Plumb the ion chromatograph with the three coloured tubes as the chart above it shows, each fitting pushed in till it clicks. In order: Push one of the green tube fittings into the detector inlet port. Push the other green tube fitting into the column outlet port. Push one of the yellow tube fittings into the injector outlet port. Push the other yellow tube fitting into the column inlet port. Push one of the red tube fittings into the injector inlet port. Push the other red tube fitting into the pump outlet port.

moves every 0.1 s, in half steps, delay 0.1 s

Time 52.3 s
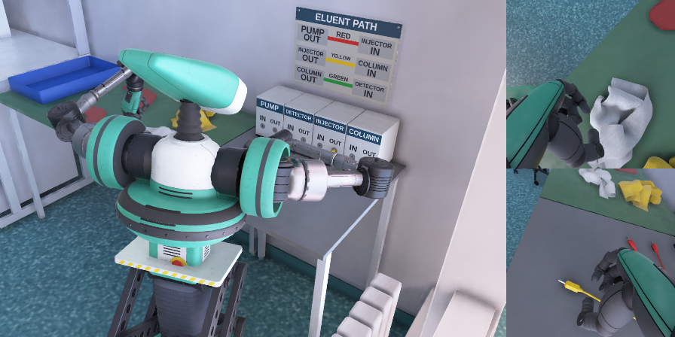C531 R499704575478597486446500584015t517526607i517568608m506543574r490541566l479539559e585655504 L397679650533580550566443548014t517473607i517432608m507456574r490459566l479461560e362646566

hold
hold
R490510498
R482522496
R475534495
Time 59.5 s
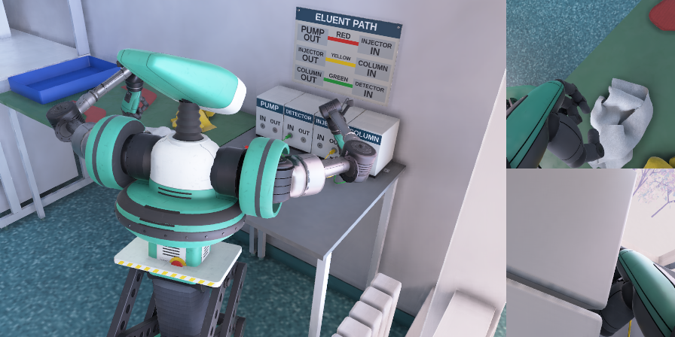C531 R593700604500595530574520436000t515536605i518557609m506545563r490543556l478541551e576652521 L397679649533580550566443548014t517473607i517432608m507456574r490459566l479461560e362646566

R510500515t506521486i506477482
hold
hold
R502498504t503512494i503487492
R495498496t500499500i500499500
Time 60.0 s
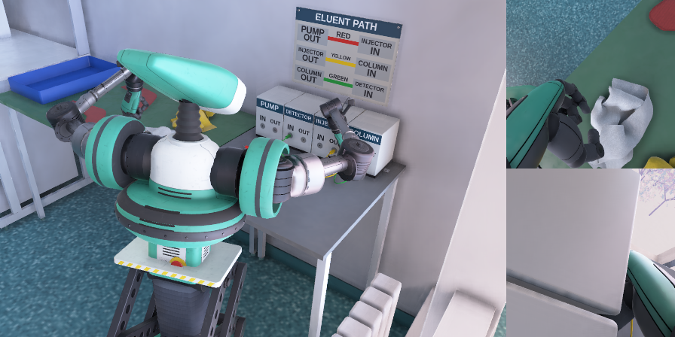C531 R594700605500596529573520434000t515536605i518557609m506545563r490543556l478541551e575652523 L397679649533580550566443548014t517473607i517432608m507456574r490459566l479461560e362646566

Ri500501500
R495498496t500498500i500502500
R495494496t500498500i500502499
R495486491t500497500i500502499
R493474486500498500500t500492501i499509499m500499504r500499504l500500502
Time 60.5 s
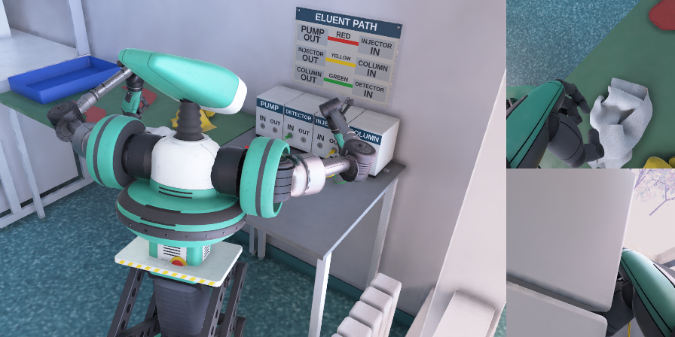C531 R593699604500595530573520435004t515534605i518560609m506545563r490543556l478541551e576652522 L397679650533580550566443548014t517473607i517432608m507456574r490459566l479461560e362646566

R484464481500494500500t501493501i499509499m500499507r500499503l500499503
R460460489499478498500t502495501i499506500m500498507r500498506l501498506
R432460504498458496500i500501500m500500506r500499504l500499504
R405474518497442495500m500501504l500500503
R386488528497434495500m500501503r500500502l500500502
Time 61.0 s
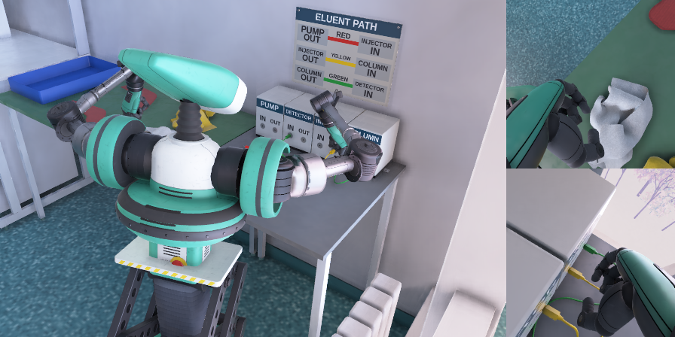C531 R582690602496596529586518452014t517526606i517568608m506543572r490541562l478540556e579649518 L397679650533580550566443548014t517473607i517432608m507456574r490459566l479461560e362646566

R379498532497430495500r500500502
R380500533499428494500r500500502l500500502
R380500533502428495500r500500502
R377498532502428495500l501500501
R377498532503428494500
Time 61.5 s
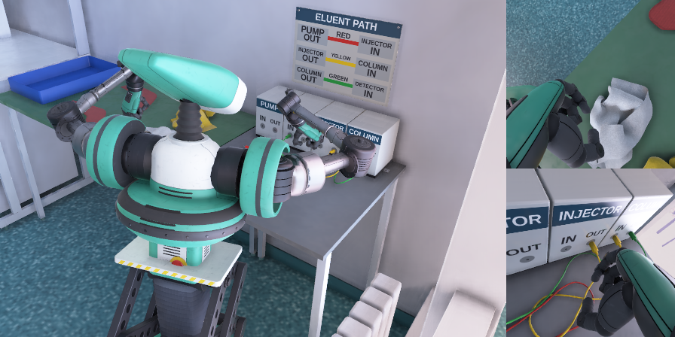C531 R550689610485597522598512513015t517526606i517568608m506544574r490541565l478540559e576649523 L397679650533580550566443548014t517473607i517432608m507456574r490459566l479461560e362646566

R377500532504428495500r500500501
R379500532505428497500
R380502533505428497500
R380508533507428496500
R384520533508428498500
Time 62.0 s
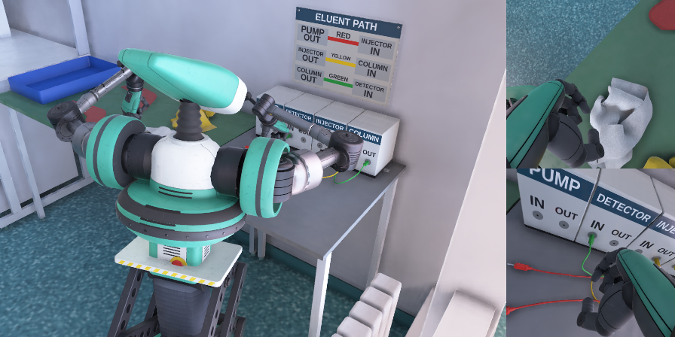C531 R517690619479597513570506571015t517526606i517568608m506544574r490541566l479540559e569649531 L397679650533580550566443548014t517473607i517432608m507456574r490459566l479461560e362646566

R404548528506430499500
R425570521507436501500
R453564513505456502500
R474546507504474503500
R490524503
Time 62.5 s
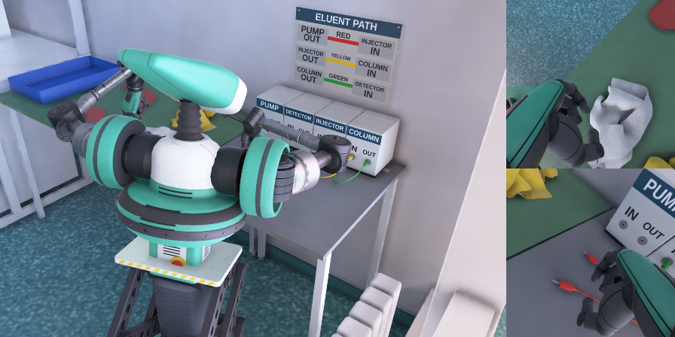C531 R496702624476597505524501597015t517526606i517568608m506544574r490541566l479540559e563655536 L397679650533580550566443548014t517473607i517432608m507456574r490459566l479461560e362646566

hold
hold
R503500501500500500500
hold
hold
R491508505500498500500
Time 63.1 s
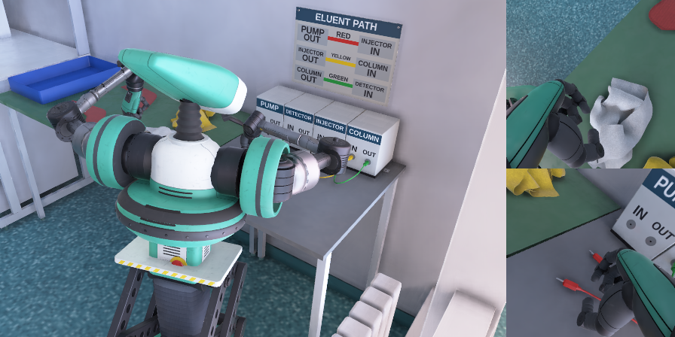C531 R496705624475597505521500598015t517526606i517568608m506544574r490541566l479540559e562656535 L397679650533580550566443548014t517473607i517432608m507456574r490459566l479461560e362646566

R481520512
R473532518500498500500
R473538518503498501500
R481534512503498501500
R493524504
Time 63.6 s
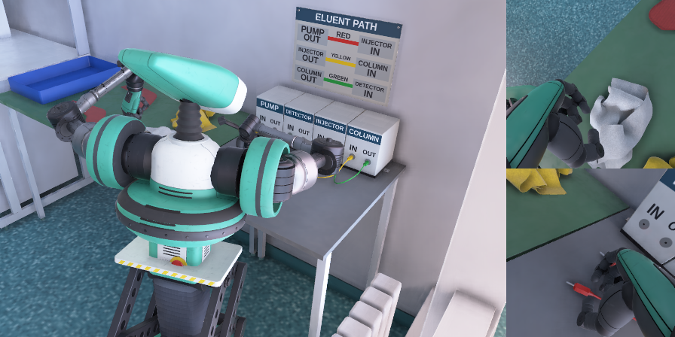C531 R491711628475597505520500598015t517526606i517568608m506544574r490541566l479540559e558659538 L397679650533580550566443548014t517473607i517432608m507456574r490459566l479461560e362646566

R500512500500500500500
hold
hold
hold
R499500498t500505500i500495500
R501498497
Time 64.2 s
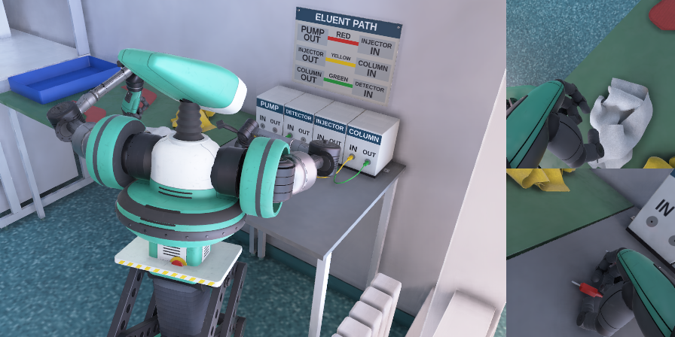C531 R490714628475597505519500598014t517526606i517568608m506544574r490541566l479540559e556660539 L397679650533580550566443548014t517473607i517432608m507456574r490459566l479461560e362646566

Ri500495500
R500500500i500495500
Rt500501500i500495500
Rt501502500i501495500
Rt501503500i501495500
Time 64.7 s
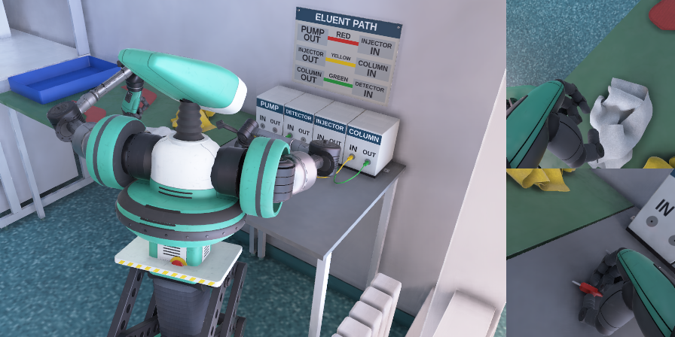C531 R490714628475597505519500598005t517532606i518559608m506544574r490541566l479540559e556660539 L397679650533580550566443548014t517473607i517432608m507456574r490459566l479461560e362646566

Rt500502500i500499500
Rt500508496i501492495m500500499r500500499l500500499
Rt502517490i504484489m500500497r500500497l500500497
Rt503523485i505479483
Rt503521486i505480485m500500497r500500497
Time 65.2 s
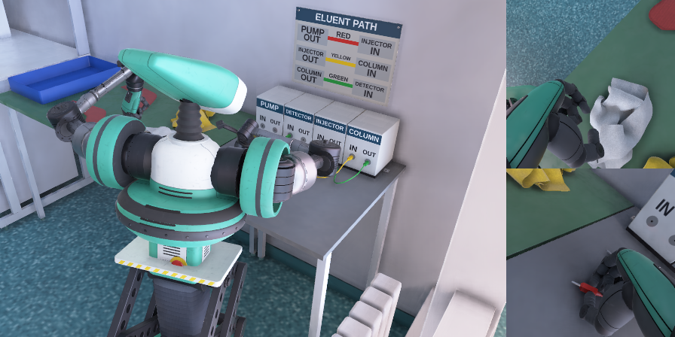C531 R490714628475597505519500598001t518535605i519557607m507544572r490541564l479540557e557660539 L397679650533580550566443548014t517473607i517432608m507456574r490459566l479461560e362646566

R502494499t503522486i505478485m500500497r500500497l501500498
R502482499500502500500m500500497l501501498
R500462500498512501500m500500497r500500497l500501498
R502444499498524501500i505478483m500500497l500500498
R507422496496544502500m500500497r500500497l500500498
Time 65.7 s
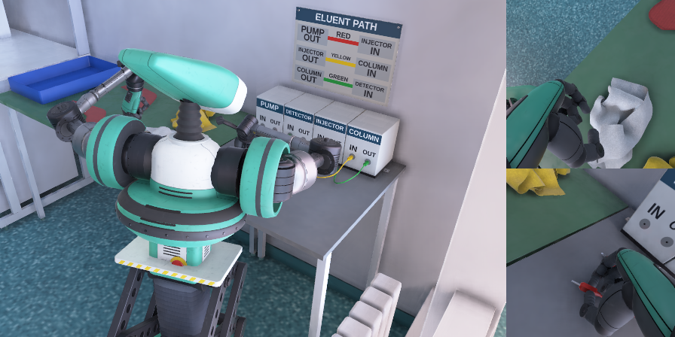C531 R490709628474597506525501597000t518536606i519556608m507544567r490541560l479541554e557659539 L397679650533580550566443548014t517473607i517432608m507456574r490459566l479461560e362646566

R519408493494560501500
R547418487492570502500m500501497r499501498l500501498
R575438479493574504500
R595466475496576505500
R605486472496574505500r500501499l500501499
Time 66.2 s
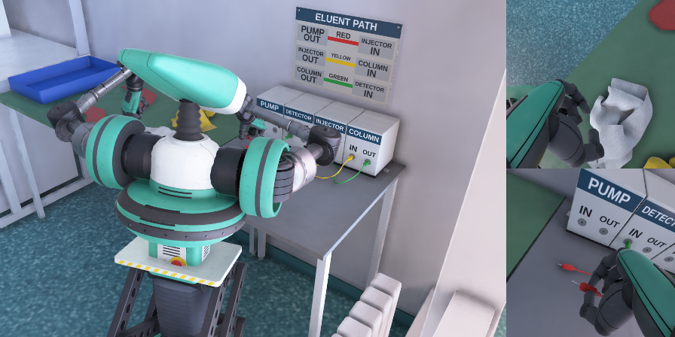C531 R502690625477596515573506568000t518536606i519557608m507545563r490541557l478541552e556651541 L397679650533580550566443548014t517473607i517432608m507456574r490459566l479461560e362646566

R609498470494574505500
R610500472495574507500
R610502472497576506500e525492483
R609504470498576505500e527474482
R607506471498574505500e527460482
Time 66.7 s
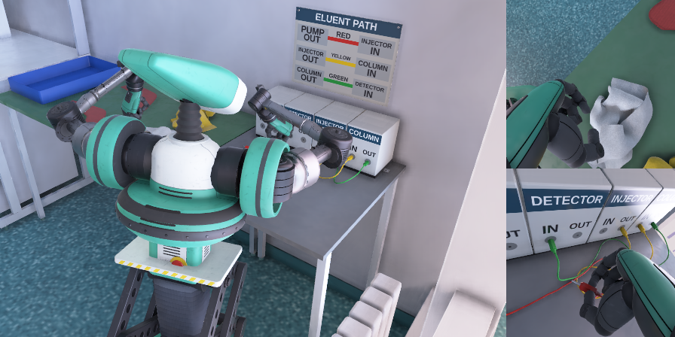C531 R530689618485595526599514507000t518536606i519557608m507545563r490542556l478542551e563650537 L397679650533580550566443548014t517473607i517432608m507456574r490459566l479461560e362646566

R605510472499574507500e522458482
R595530475501572506500e514480488
R579544479503566505500e509506491
R553548484500548504500
R529534491501528502500
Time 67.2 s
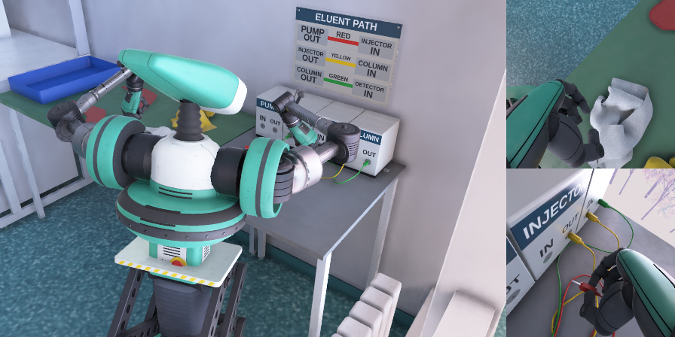C531 R555696612498595532583520448000t518536606i519557608m507545563r490542556l478542551e568644533 L397679650533580550566443548014t517473607i517432608m507456574r490459566l479461560e362646566

R512518496500512500500
R504504498
hold
hold
R509500513
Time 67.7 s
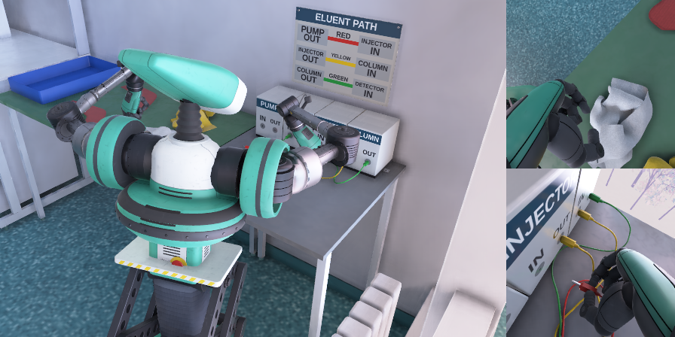C531 R558700612500595532578520441000t518536606i519557608m507545563r490542556l478542551e568646533 L397679650533580550566443548014t517473607i517432608m507456574r490459566l479461560e362646566

R517498527498500501500
R522498538
R525498539498498501500
R522500534498498501500
R516498523
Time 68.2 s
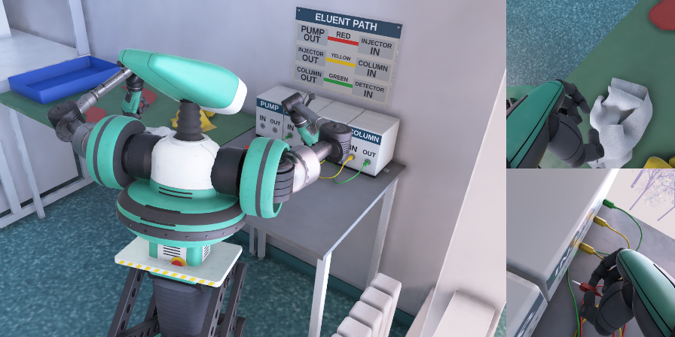C531 R563700619499595531578520441000t518536606i519557608m507545563r490542556l478542551e563646537 L397679650533580550566443548014t517473607i517432608m507456574r490459566l479461560e362646566

R511498517
R510498511
R505500506
hold
hold
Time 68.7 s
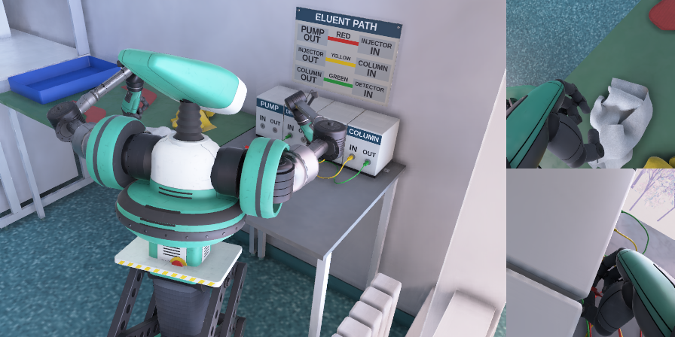C531 R565700623499595530578520441000t518536606i519557608m507545563r490542556l478542551e559645540 L397679650533580550566443548014t517473607i517432608m507456574r490459566l479461560e362646566

R505498506500502500500
R509498513500504500500
R511498517500504500500
R511500517500504500500
R512500519500504500500t503521486i505477481r500501499
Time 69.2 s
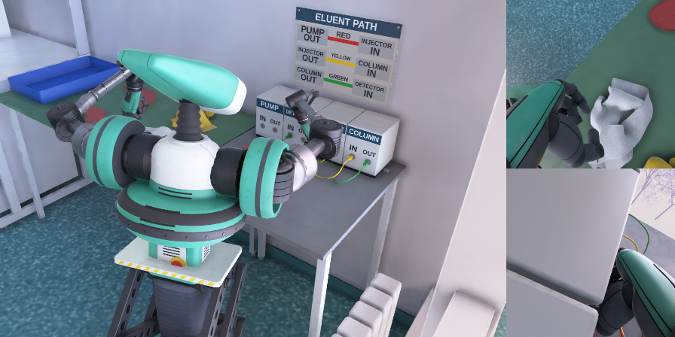C531 R566700624499595530577520439000t517536606i518557608m507545563r490542556l478542551e557645541 L397679649533580550566443548014t517473607i517432608m507456574r490459566l479461560e362646566

R512500519500504500500t504521485i505478482
R511500517
hold
hold
hold
R501500502t504516491i504481488
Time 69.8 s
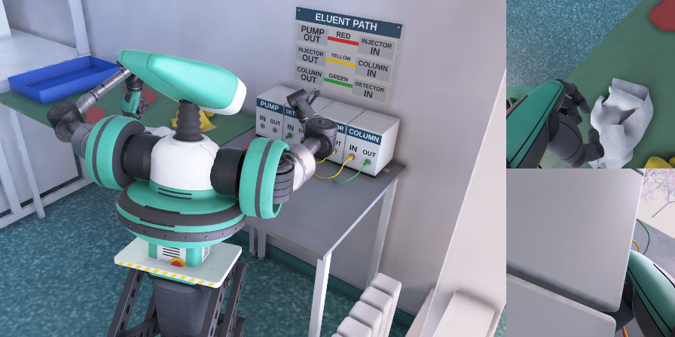C531 R567700625500596529575520437000t515537605i518558609m507545563r490543555l478542551e554645543 L397679649533580550566443548014t517473607i517432608m507456574r490459566l479461560e362646566

R495500496t501506497i501493496
R495500494t500499500i500501500
Rt499499500
R495494494t499498500i500502500
R493486490t500497500i500502500
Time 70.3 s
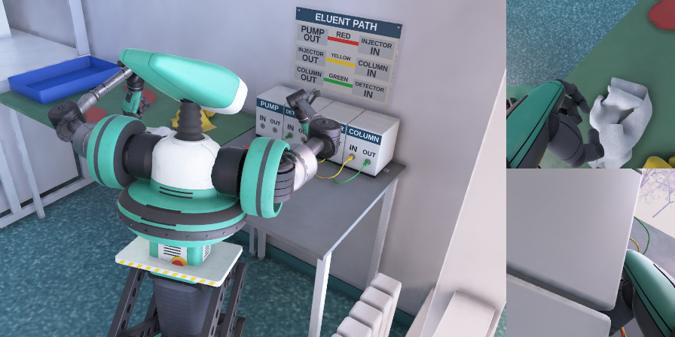C531 R567700625500595530575520437001t516536605i518559609m507545563r490543555l478542551e556645542 L397679650533580550566443548014t517473607i517432608m507456574r490459566l479461560e362646566

R492476484500502500500t500494500i499506499m500500502r500499502l500499501
R486466478t501491502i499509499m500499506
R474456468t501494501i499506499r500498506l501498505
R460452462t502497500m500500506r500499504l500499503e526466480
R460462467t501499500m500500506l501499506e519460484
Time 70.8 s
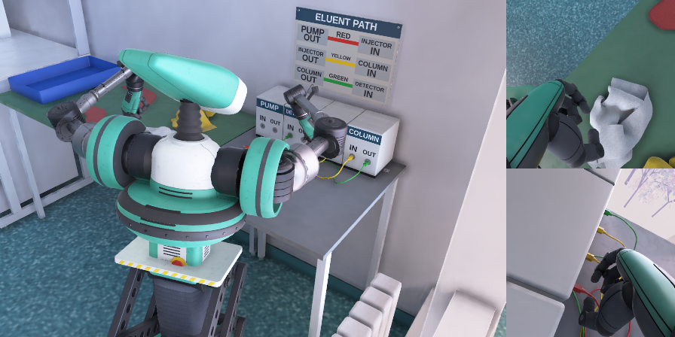C531 R563693620500595530575520437014t516527607i517568608m507544568r490541558l478541553e560642539 L397679650533580550566443548014t517473607i517432608m507456574r490459566l479461560e362646566

R469474475r500500505e509466491
R484488486l501499504e504482495
R495494496
hold
Rr500500501
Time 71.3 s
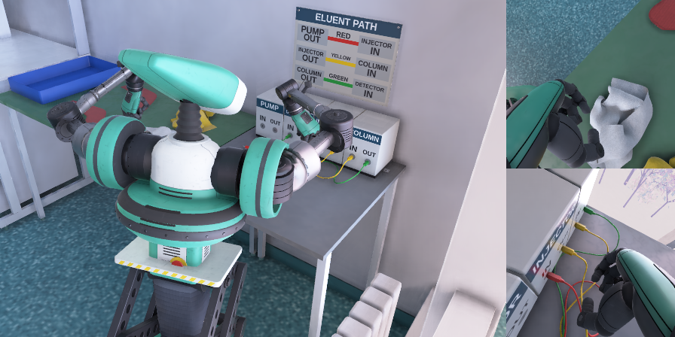C531 R556687614500595530575520437015t517526607i517568608m507544574r490540565l479539559e563636537 L397679650533580550566443548014t517473607i517432608m507456574r490459566l479461560e362646566

B500500502
B501505510
B502513525
B504522542
B504529555
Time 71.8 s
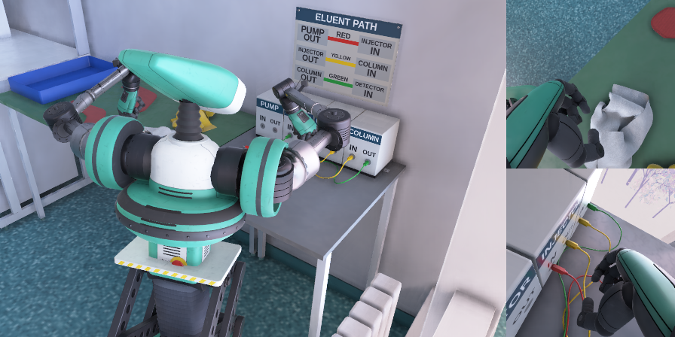C531 R551687618498595530577521439015t517526607i517568608m507544574r490540566l479539560e559636541 L390678648531580551565443550014t517473607i517432608m507456574r490459566l479461560e357646564

B505534564
B504536567
B504534565
B504530557
B504523544
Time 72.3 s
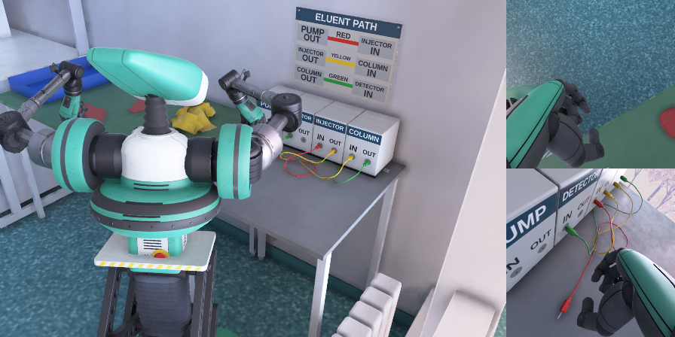C531 R500687642492596529588520458015t517526607i517568608m507544574r490540566l479539560e527636568 L337679635519580557552443564014t517473607i517432608m507456574r490459566l479461560e324646545

B502514527
hold
hold
hold
hold
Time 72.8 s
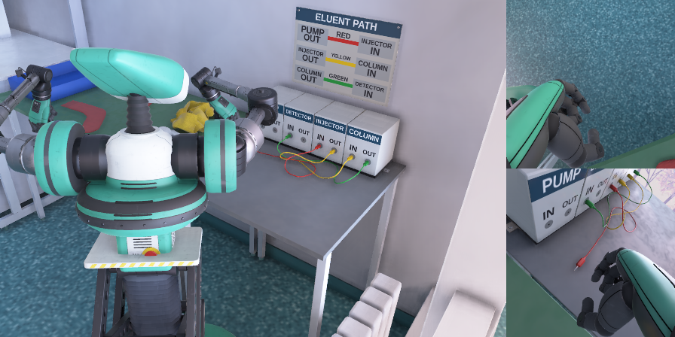C531 R480687647490596528592520465015t517526607i517568608m507544574r490540566l479539560e513636577 L318679626514580558546443568014t517473607i517432608m507456574r490459566l479461560e313646536

hold
hold
hold
hold
hold
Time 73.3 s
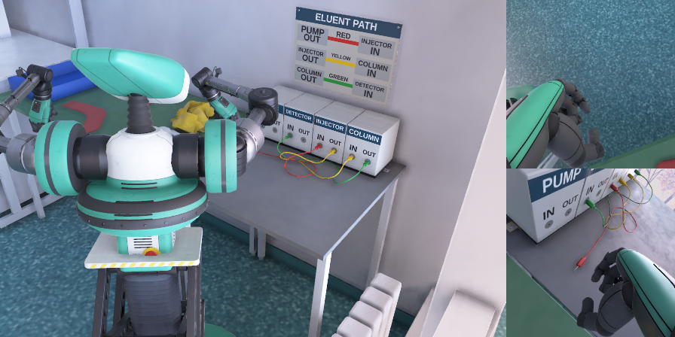C531 R480687647490595528592520466015t517526607i517568608m507544574r490540566l479539560e513636577 L318679627514580558546443568014t517473607i517432608m507456574r490459566l479461560e313646536

hold
R505502497499492498500
R513508495499482498500e520490492
R524514494500468496500e536484483
R530520493499456494500e547488478
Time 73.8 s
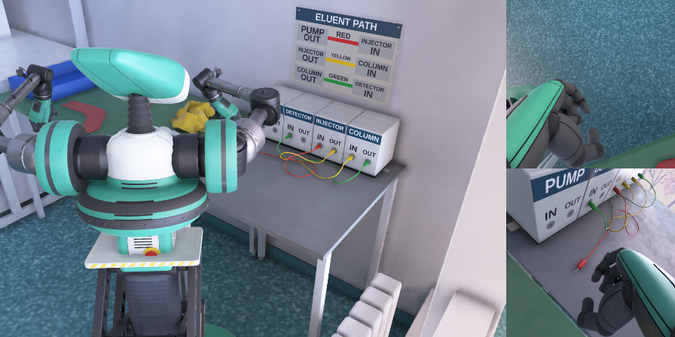C531 R481688647489596527594519471015t517526607i517568608m507544574r490540566l479539560e515635576 L318679627514580558546443568014t517473607i517432608m507456574r490459566l479461560e313646536

R534524491501448493500
R537524490501444493500
R537522490503442492500
R537524490503442492500
R536526490503444494500
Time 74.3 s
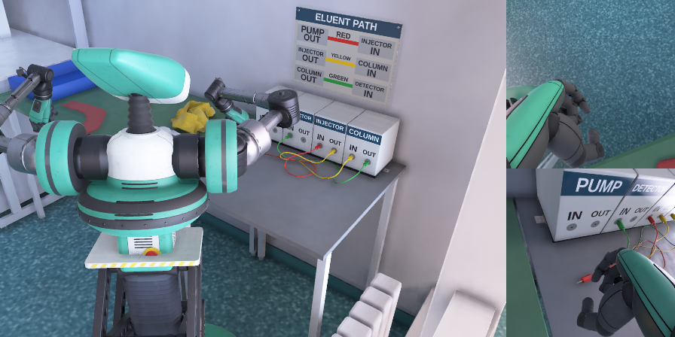C531 R490694645484596522598512517015t517526607i517568608m507544574r490540566l479539560e530634568 L318679627514580558546443568014t517473607i517432608m507456574r490459566l479461560e313646536

R537526490503444494500
R537526490506444495500
R537526490506444495500
R534524491507444496500
R532522492507450496500
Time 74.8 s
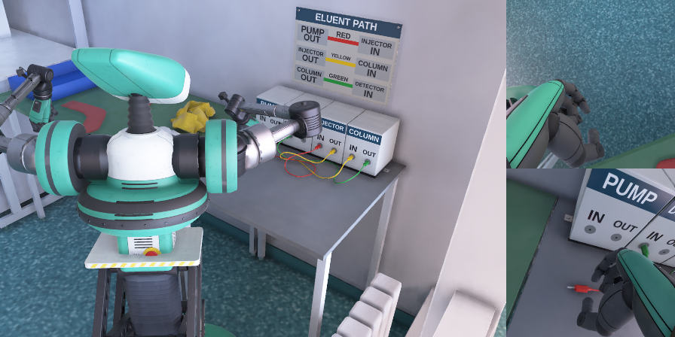C531 R500701642481597516577505564015t517526607i517568608m507544574r490540566l479539560e545637554 L318679627514580558546443568014t517473607i517432608m507456574r490459566l479461560e313646536

R526516493505462497500
R518510495504476498500
R508506498503488501500
R502502499
hold
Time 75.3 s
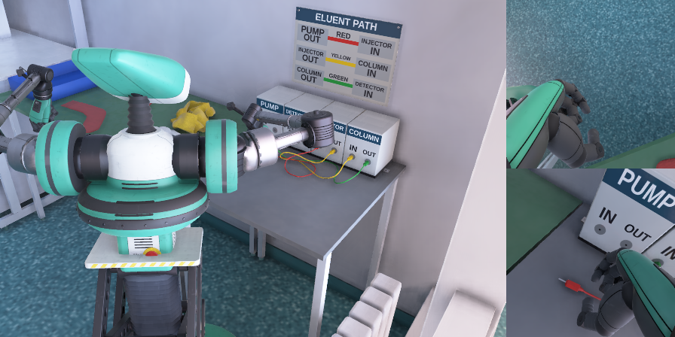C531 R505705641479597514554500584015t517526607i517568608m507544574r490540566l479539560e552640545 L318679627514580558546443568014t517473607i517432608m507456574r490459566l479461560e313646536

hold
R496508509
R490520519
R485534524
R485538524
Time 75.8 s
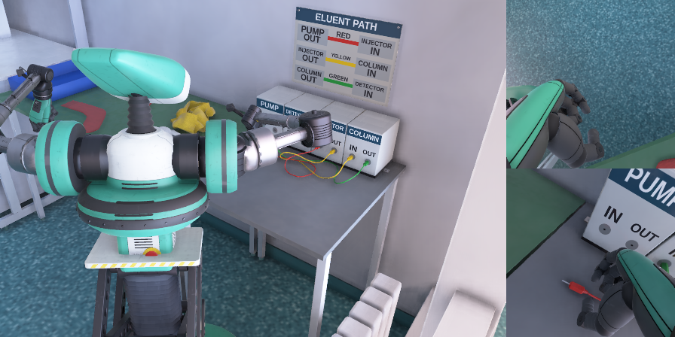C531 R504707643478597514554500584015t517526607i517568608m507544574r490540566l479539560e550640547 L318679626514580558546443568014t517473607i517432608m507456574r490459566l479461560e313646536

R490534516
R497524506
R500512500
hold
hold
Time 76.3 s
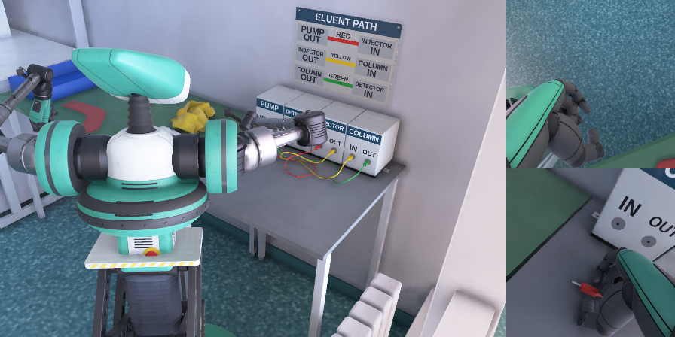C531 R502714646478596514554500584014t517526606i517568608m507544574r490540566l479539560e547642552 L318679626514580558546443568014t517473607i517432608m507456574r490459566l479461560e313646536

hold
R500500500t501505500i501495500
R500498500
R500500500i500495500
Rt500502500i500495500
Ri501495500
Rt500502500i501495500
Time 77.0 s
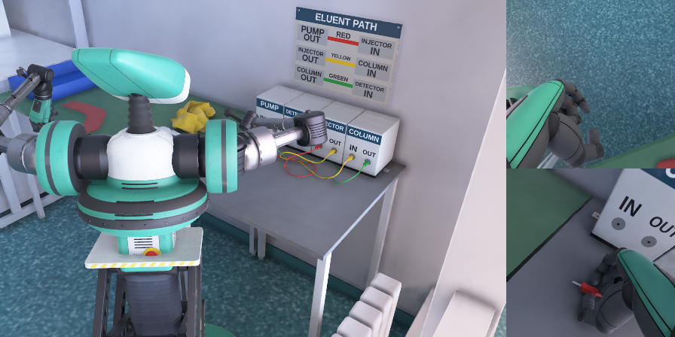C531 R502714646478597514554500584006t518531606i518562608m507544574r490540566l479539560e547642552 L318679627514580558546443568014t517473607i517432608m507456574r490459566l479461560e313646536

Rt500503500i501495500
Rt500503499i500497498
Rt501512494i502489493m500500498r500500498l500500498
Rt502520487i504481486m500500497r500500497l500500497
Rt503522485i505480485m500500497l501500497
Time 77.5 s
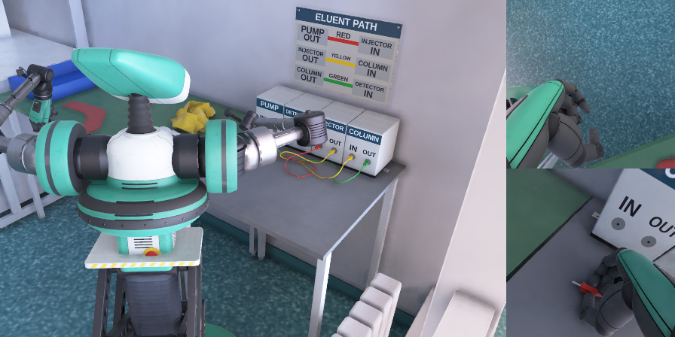C531 R502714646478597514554500584002t518534606i519557607m507544573r490540566l479539559e547642552 L318679627514580558546443568014t517473607i517432608m507456574r490459566l479461560e313646536

Rt503522486i504479485m500500497r500500497l501501497
R500494500t503523486m500500497r500500497
R502484499498502501500m500500497r500500497l500500498
R500474500496516502500i505478484m500500497r500500497l500500498
R500468500495532503500
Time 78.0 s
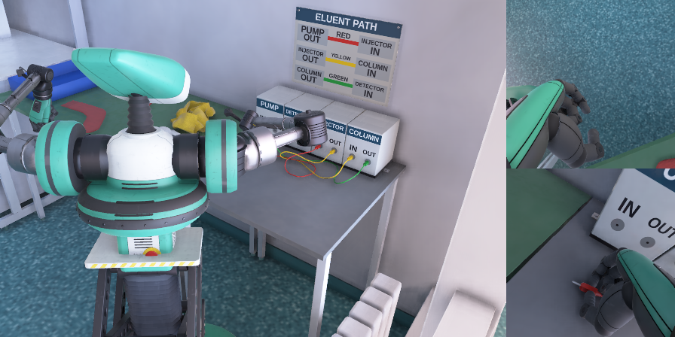C531 R502712646478597514555500584000t518535606i519557608m507544568r490540561l479540555e547642551 L318679627514580558546443568014t517473607i517432608m507456574r490459566l479461560e313646536

R500468500494544505500m500500497r500501497l500501498
R504472498492552506500
R505474497491556509500
R508476498494558510500m500501498r499501499l500501499
R512478496494558510500e478488523
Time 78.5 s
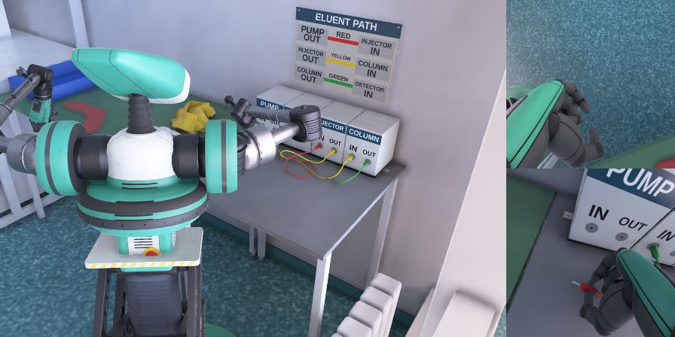C531 R503705646478596517582509556000t518535606i519556608m507544564r491541557l479541552e543640556 L318679627514580558546443568014t517473607i517432608m507456574r490459566l479461560e313646536

R515480494494556510500e481488519
R518482495497556511500r500501499
R520488494497558511500
R521492493499558512500
R523494492501556511500
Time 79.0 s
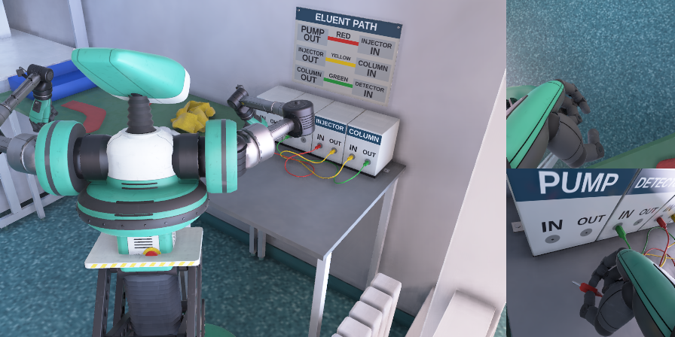C531 R507700645479595525598520507000t518535606i519556608m507545563r490542556l478541551e539638561 L318679627514580558546443568014t517473607i517432608m507456574r490459566l479461560e313646536

R525496492501556511500
R523498492501556511500
R523500492503554510500
R520500492505550509500
R515500494504538507500
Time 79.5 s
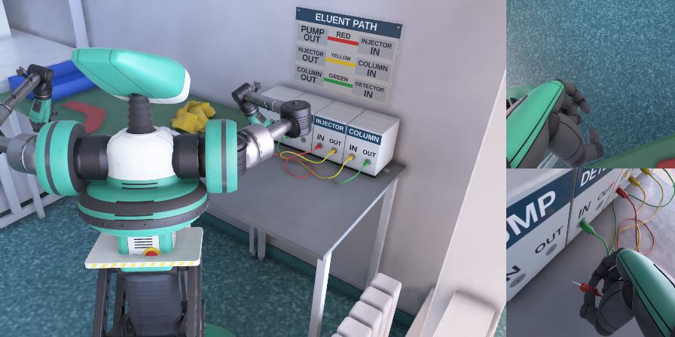C531 R513700644485592536586530459000t518535606i519556608m507545563r490542556l478541551e537640563 L318679627514580558546443568014t517473607i517432608m507456574r490459566l479461560e313646536

R512500496503524505500
R505500497501510502500
hold
hold
hold
